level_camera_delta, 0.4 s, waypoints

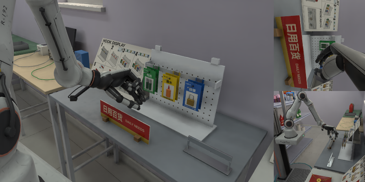R 10 410 750, 76 61 -20, 36 -15 92, 22, tips 21 45 176, 34 88 178, 9 88 178, -14 57 94, -30 56 85. Base. Camera 542, 1 43 90, 100 -1 0

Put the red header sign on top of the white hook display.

R433508510498542528501t500500500i500500500m500500500r500500500l500500500 B500500500
